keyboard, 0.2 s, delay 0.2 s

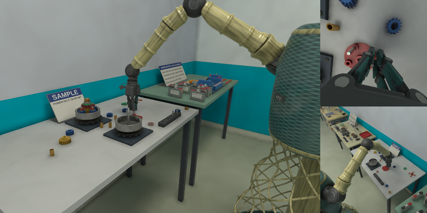R -158 428 1198, -1 100 2, 50 -1 87, 8. Base. Camera 483, 1 33 94, 100 -3 0

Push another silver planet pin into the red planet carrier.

> d1 z15
